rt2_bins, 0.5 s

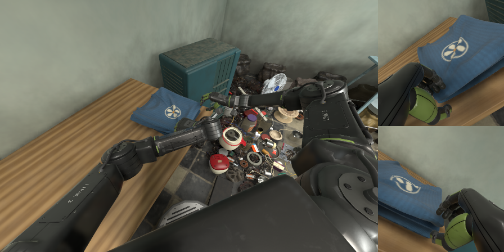R 583 -309 78, 38 45 -81, 63 51 59, 32, tips 15 24 124, 21 70 125, 4 70 125, -13 70 122, -27 73 110. L 450 -146 76, 23 1 -97, -80 -56 -20, 32, tips 15 -23 124, 21 -70 126, 4 -71 126, -13 -71 122, -28 -72 109. Base. Head -20 52. Camera 94 -30 595, 58 -21 -79, -34 -94 0

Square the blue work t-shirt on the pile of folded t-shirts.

0 120 119 159 128 129 120 171 128 128 128 128 128 128 128 128 128 128 128 128 128 128 128 119 133 157 119 139 101 172 128 128 128 128 128 128 128 128 128 128 128 128 128 128 128 128 128 128 128 128
